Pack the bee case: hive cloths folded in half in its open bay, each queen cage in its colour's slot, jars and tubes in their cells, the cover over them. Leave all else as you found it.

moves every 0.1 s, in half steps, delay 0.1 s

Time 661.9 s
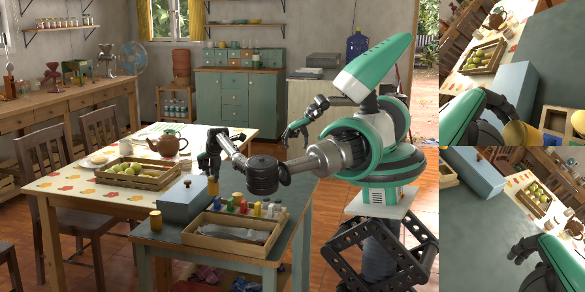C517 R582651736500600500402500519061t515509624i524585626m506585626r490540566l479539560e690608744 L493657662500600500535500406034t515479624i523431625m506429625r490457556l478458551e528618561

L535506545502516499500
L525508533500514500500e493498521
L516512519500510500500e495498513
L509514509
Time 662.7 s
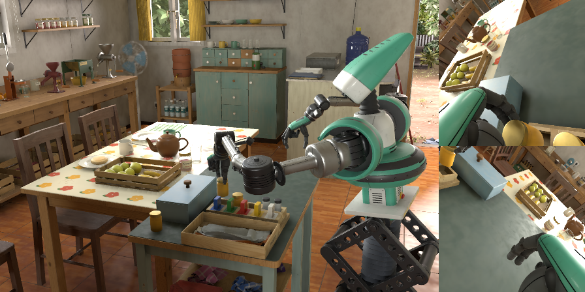C517 R582651736500600500402500519061t515509624i524585626m506585626r490540566l479539560e690609744 L499664670500600500525500403034t515479624i523431625m506429625r490457556l478458551e527620566

L502518499t500483496
L502506499
hold
hold
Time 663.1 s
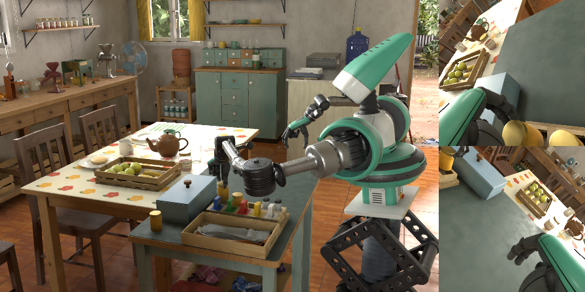C517 R582651736500600500402500519061t515509624i524585626m506585626r490540566l479539560e690609744 L499667670500600500525500403034t514479624i523431625m506429625r490457556l478458551e527621565

L498502501
L496506502499500498500
L495510503
L496510502499500498500
L498510501499500498500
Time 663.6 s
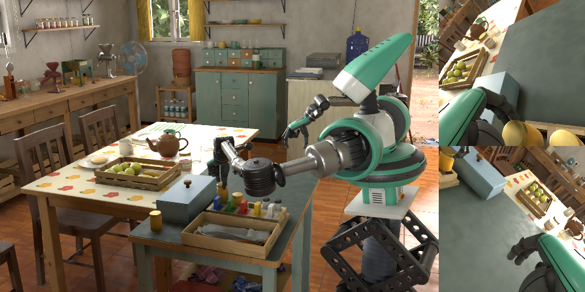C517 R582651736500600500402500519061t515509624i524585626m506585626r490540566l479539560e690609744 L499669671501600499525499403034t514479624i523431625m506429625r490457556l478458551e527622566

L500508500
L502508499
L502510499
L500510500
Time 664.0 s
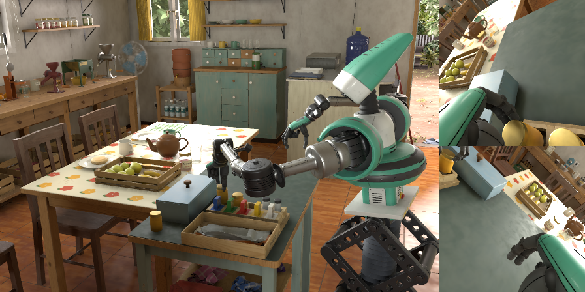C517 R582651736500600500402500519061t515509624i524585626m506585626r490540566l479539560e690609744 L499671671502600499525499403034t514479624i523431625m506429625r490457556l478458551e527623567

L500506500
L500502500
hold
hold
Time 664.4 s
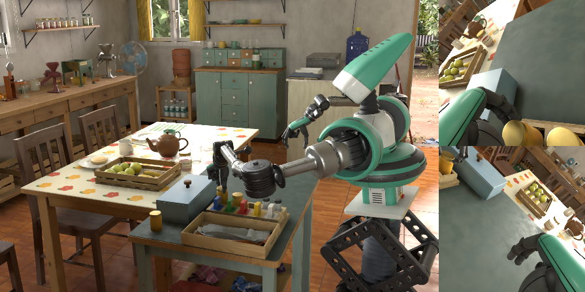C517 R582651736500600500402500519061t515509624i524585626m506585626r490540566l479539560e690609744 L498672671502600499525499403034t514479624i523431625m506429625r490457556l478458551e527623567

hold
L502506499
L502512499
L500516500
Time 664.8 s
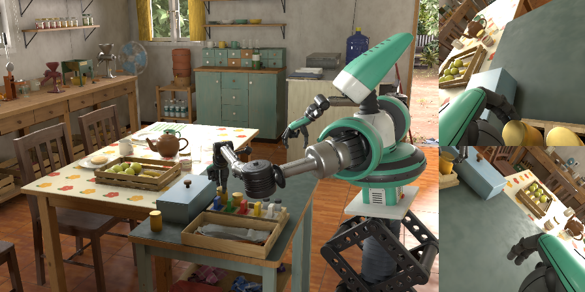C517 R582651736500600500402500519061t515509624i524585626m506585626r490540566l479539560e690609744 L499674671502600499525499403034t514479624i523431625m506429625r490457556l478458551e527624567

L500518500
L500518500
L500516500
hold
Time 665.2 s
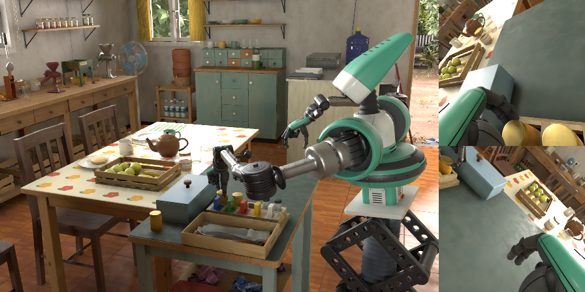C517 R582651736500600500402500519061t515509624i524585626m506585626r490540566l479539560e690609744 L499677671502600499525499403034t514479624i523431625m506429625r490457556l478458551e527625567

L502502499
hold
L500502500
hold
hold
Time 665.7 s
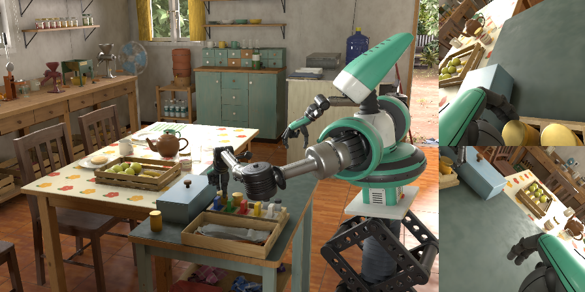C517 R582651736500600500402500519061t515509624i524585626m506585626r490540566l479539560e690608744 L499677671502600499525499403034t514479624i523431625m506430625r490457556l478458551e528625567

Lt502482496
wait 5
Lt501486497i500505499m500507498
Lt500495500i500502500m500502500
Lt500501500i500499500m500499500
Lt500501500i500499500
Lt500501500i500498500m500498500
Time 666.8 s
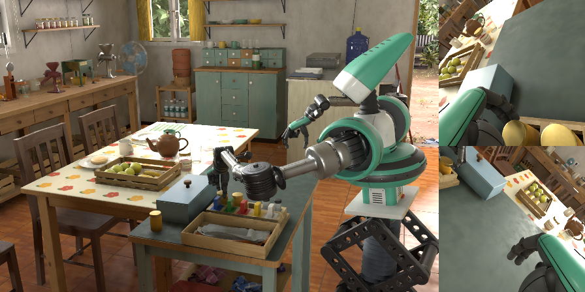C517 R582651736500600500402500519061t515509624i524585626m506585626r490540566l479539560e690609744 L499677671502600499525499403037t515481625i524430625m506429625r490457556l478458551e527625567

Lt500502500i500497500m500497500
Lt500503500i500496500m500496500
hold
Lt500501500i500498500m500498500r500500503l500501503
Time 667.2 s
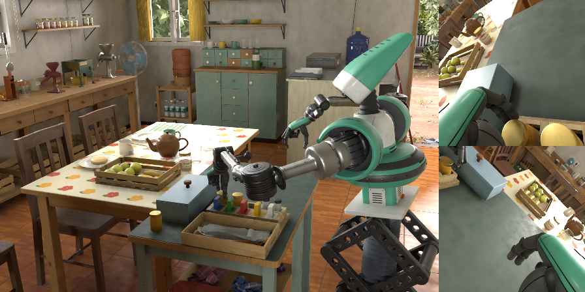C517 R582651736500600500402500519061t515509624i524585626m506585625r490540566l479539560e690609744 L499678671502600499525499403043t515483625i524426625m506425625r490457556l478458551e527625567

Li500498500r500501504
Lt500501500i500497500m500497500r500502507l501502506
Lt500502500i500496500m500496500
Lr500499503l500500503
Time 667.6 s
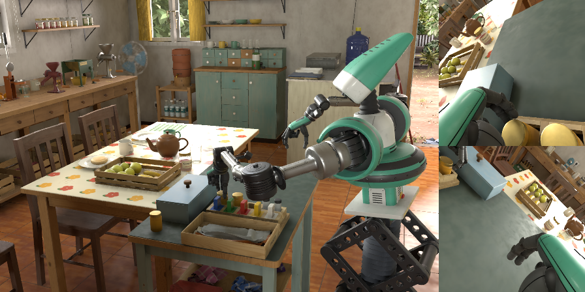C517 R582651736500600500402500519061t515509624i524585626m506585626r490540566l479539560e690609744 L499678671502600499525499403046t515484625i524423625m506423625r490459561l478460556e528625567

Li500498500r500500502l500500502
Lr500500502l500500502
Lr500501503l501501502
Lr500501501
Lr500501501
hold
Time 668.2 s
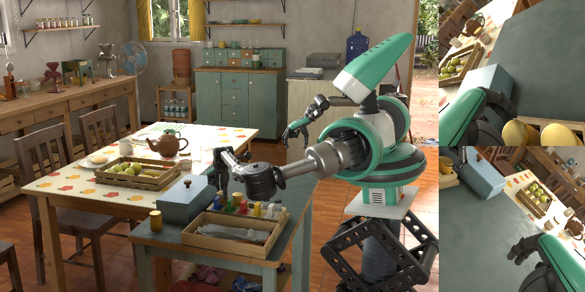C517 R582651736500600500402500519061t515509624i524585626m506585625r490540566l479539560e690609744 L499678671502600499525499403051t515486625i524421625m506420625r490460566l479461560e528625567

L500498500
L500488500
L500474500
L500462500
L498456496t500502500i500498500m500499500
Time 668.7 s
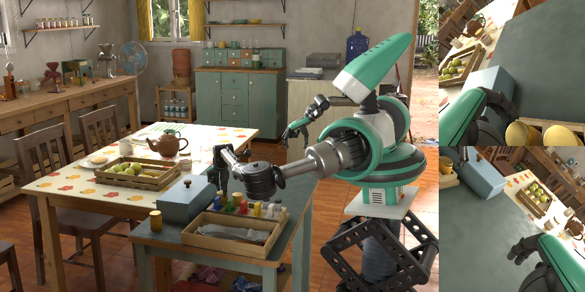C517 R582651736500600500402500519061t515509624i524585626m506585626r490540566l479539560e690609744 L499673671502600499525499403051t515486625i524421625m506420625r490460566l479461560e527624567

L486448485501492502500
L468442471501482502500t500502500i500497500m500498500
L450452456501476502500e506476471
L437470448501476502500t500502500m500498500e508478470
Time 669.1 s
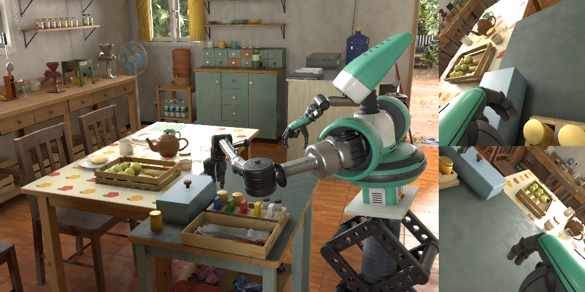C517 R582651736499600500402500519061t515509624i524585626m506585626r490540566l479539560e690608744 L493663666501600500535500406055t515488625i524418625m506418625r490460566l479461560e528620563

L426488444501474502500
L418496446500472500500t500502500i500499500m500498500
L410500448500470500500
L403500447498470501500t500502500i500498500
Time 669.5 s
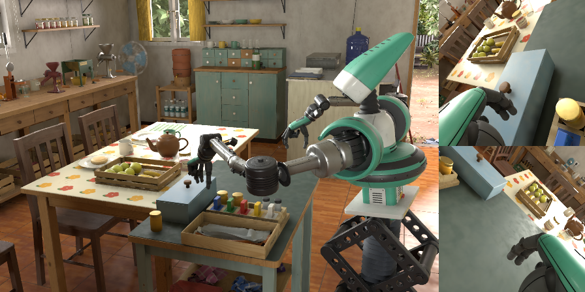C517 R582651736500600500402500519061t515509624i524585626m506585626r490540566l479539560e690608744 L476661654500600501553500415058t515490625i524417625m506416625r490460566l479461560e529618559

L401500448498470501500m500499500
L403498451500470500500i500498500m500499500
L411498459500470500500
L420500463499472503500t500501500m500499500e491490522
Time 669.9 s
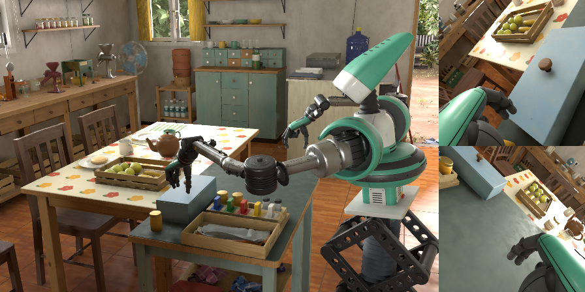C517 R582651736500600500402500519061t515509624i524585626m506585626r490540566l479539560e690608744 L456661644501600500570499428061t515491625i524415625m506415625r490460566l479461560e528618563

L432500471499476503500i500499500m500499500
L444502476499480503500t500501500m500499500
L456510482501486502500m500499500
L461516483501492502500t500501500i500499500m500499500
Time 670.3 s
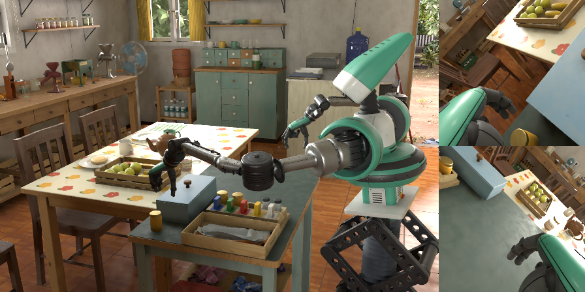C517 R582651736500600500402500519061t515509624i524585626m506585626r490540566l479539560e690608744 L444662639500600500579500439062t515492625i524415625m506415625r490460566l479461560e526617567

L467524487500494500500
L471528490500494500500m500499500
L476530492500494500500
L482528495
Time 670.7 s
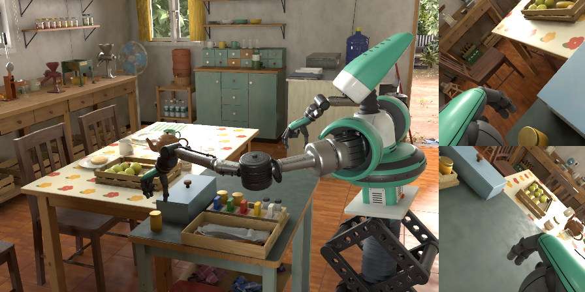C517 R582651736500600500402500519061t515509624i524585626m506585626r490540566l479539560e690608744 L438668636501600500582500442064t515492625i524414625m506414625r490460566l479461560e525619572

L490518498499498503500
hold
hold
hold
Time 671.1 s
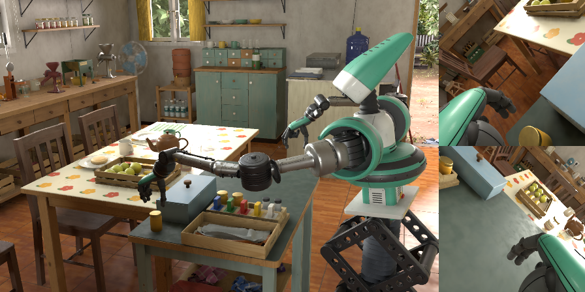C517 R582651736500600500402500519061t515509624i524585626m506585626r490540566l479539560e690608744 L437670636500600500582500443064t515492625i524414625m506413625r490460566l479461560e525620573

L502514499t501499500i500502500m500501500
L503530501t501494500i499505500m500503500r500500499l500500499
L501540502t500499500i500502500m500501500r500499500l500499500
L499540503t500493500i500504501m500504500r500500499l500500499
